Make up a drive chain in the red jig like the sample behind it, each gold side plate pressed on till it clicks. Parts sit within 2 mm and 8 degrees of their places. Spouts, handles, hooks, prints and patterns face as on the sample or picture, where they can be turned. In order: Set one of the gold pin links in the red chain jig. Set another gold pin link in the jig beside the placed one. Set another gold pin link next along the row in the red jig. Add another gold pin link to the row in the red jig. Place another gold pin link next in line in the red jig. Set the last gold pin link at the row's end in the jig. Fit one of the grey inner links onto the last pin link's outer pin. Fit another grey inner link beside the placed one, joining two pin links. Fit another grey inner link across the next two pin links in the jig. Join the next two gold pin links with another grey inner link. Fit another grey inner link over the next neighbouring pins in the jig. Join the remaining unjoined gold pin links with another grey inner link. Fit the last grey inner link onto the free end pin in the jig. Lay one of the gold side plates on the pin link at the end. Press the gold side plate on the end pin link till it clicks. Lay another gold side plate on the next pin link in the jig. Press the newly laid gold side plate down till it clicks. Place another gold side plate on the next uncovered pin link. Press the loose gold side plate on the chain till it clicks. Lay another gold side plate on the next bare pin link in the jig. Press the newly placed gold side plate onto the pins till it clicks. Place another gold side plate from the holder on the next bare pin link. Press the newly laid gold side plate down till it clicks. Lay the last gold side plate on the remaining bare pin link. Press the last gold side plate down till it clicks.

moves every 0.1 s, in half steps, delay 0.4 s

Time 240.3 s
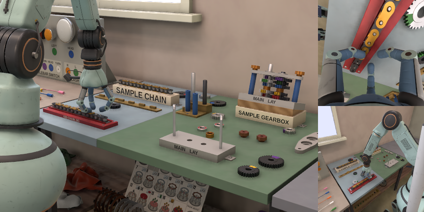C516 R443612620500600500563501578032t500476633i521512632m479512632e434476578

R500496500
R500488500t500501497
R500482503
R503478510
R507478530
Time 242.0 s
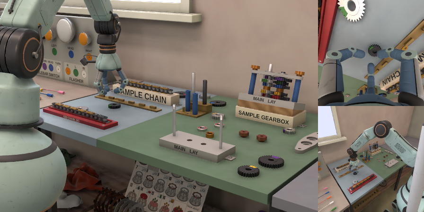C516 R452606658500600499558501582032t500476633i521512632m479512632e436491592

R509526534503498500500
R505518514
R502508504
hold
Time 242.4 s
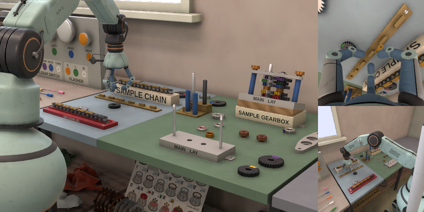C516 R456609678500600499555501584032t500476633i521512632m479512632e437510602

hold
hold
hold
R499512502500502500500
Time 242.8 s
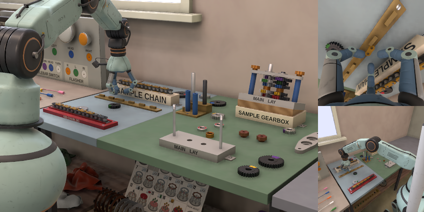C516 R458613682500600500554500584032t500476633i521512632m479512632e438517605

R497524500
R497530500
R499526502
R500514500
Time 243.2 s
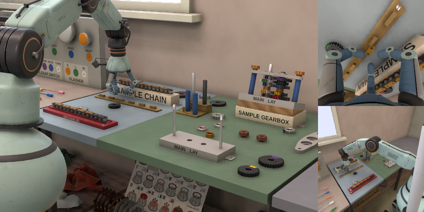C516 R458614683500600500554500584032t500476633i521512632m479512632e438517605

R500504500
hold
hold
Rt500505500i496498500m504498500
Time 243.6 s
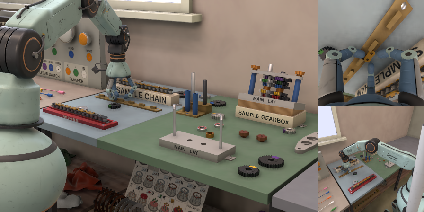C516 R457619683500600500555500584032t500476633i521512632m479512632e438520606

R500500500
Ri496498500
R500502500t500503500i496497500m504498500
Rt500503500i496497500m504498500
Rt500503500i496497500m499500500
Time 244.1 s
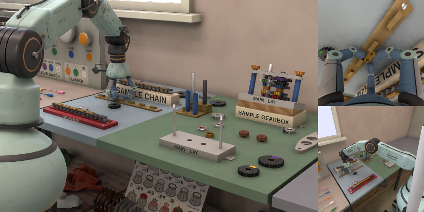C516 R457619683500600500555500584028t500479633i519511632m481511632e438521606

Rt500504500i500500499m499500500
Rt500501499i497498498m503498498
Rt500501498i495497496m507496496
Rt500501498m506496497
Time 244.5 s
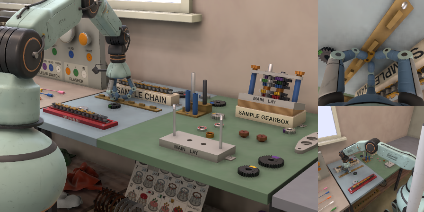C516 R457619683500600500555500584020t500483633i516509633m483510633e438521606

Rt500502499i495496497
Rt500503499m504497498
R500492500
R500480497
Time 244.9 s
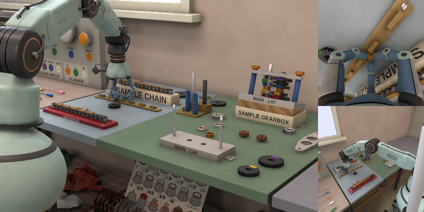C516 R457620683500600500555500584019t500483632i515509632m484510632e438521606

R498458489
R496438472500502500500
R493434450500504500500
R490448423500504500500t500504497i495496497m504497497
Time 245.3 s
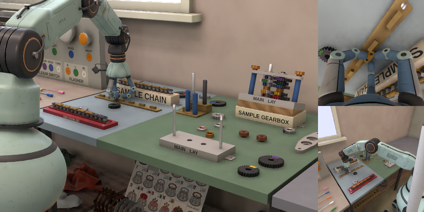C516 R457618683500600500555500584018t500483632i514508632m485509632e438521606

R488470406499504502500
R487486400499504502500t500506496i494495496m506496496
R485494396497506500500
R486496395
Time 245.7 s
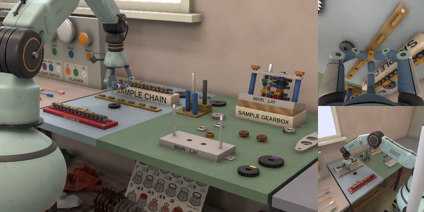C516 R456607674500600501556499583018t500483633i514508632m485509632e437507601

R485496396498504499500
R485496396500506500500
R485496396499506502500i494494495m506495496
R487496398497504500500
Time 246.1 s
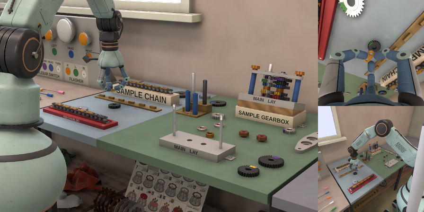C516 R453603652500600501559499581017t500483633i514508632m486509632e436487589

R487502400497504500500
R487510408
R490516427497502500500
R496518459t500507495i495494497m505496497
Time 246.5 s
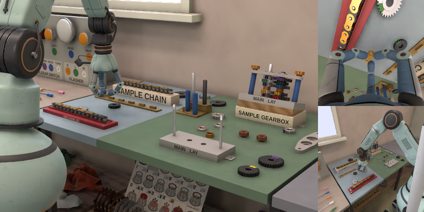C516 R450602629500600501562499579017t500483633i514508632m486509632e435475577

R498518483
R499512494
hold
hold
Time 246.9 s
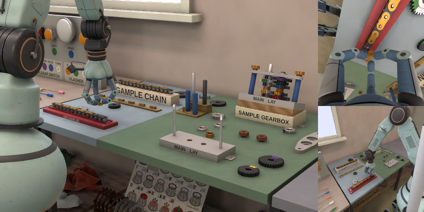C516 R448605611500600500563500577017t500482633i514507632m486508632e434468568

hold
Rt500508494m504495497
hold
hold
R502510501495502504500
